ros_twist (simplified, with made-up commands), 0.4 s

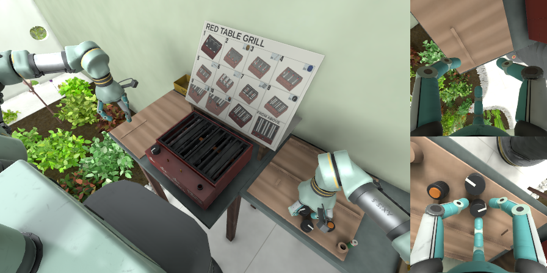R 460 -299 21, 0 0 -100, 16 99 0, 43, tips 0 -30 147, 26 15 146, -25 15 147. L 411 419 141, 0 0 -100, -11 -99 0, 74, tips 0 45 147, 39 -22 146, -39 -23 146. Base. Camera 117 -200 676, 51 39 -77, 54 -84 -7

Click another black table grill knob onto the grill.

right_twist: {linear: {x: 0.000, y: 0.000, z: 0.000}, angular: {x: 0.00, y: 0.00, z: 0.00}}
right_gripper: {position: 0.023}
right_thumb: {thumb_x: 0.000, thumb_y: 0.028, thumb_z: 0.000}
right_index: {index_x: -0.026, index_y: -0.016, index_z: -0.001}
right_middle: {middle_x: 0.025, middle_y: -0.015, middle_z: 0.000}
left_twist: {linear: {x: 0.000, y: 0.000, z: 0.000}, angular: {x: 0.00, y: 0.00, z: 0.00}}
left_gripper: {position: 0.074}
left_thumb: {thumb_x: 0.000, thumb_y: 0.000, thumb_z: 0.000}
left_index: {index_x: 0.000, index_y: 0.000, index_z: 0.000}
left_middle: {middle_x: 0.000, middle_y: 0.000, middle_z: 0.000}
cmd_vel: {linear: {x: 0.000, y: 0.000}, angular: {z: 0.000}}
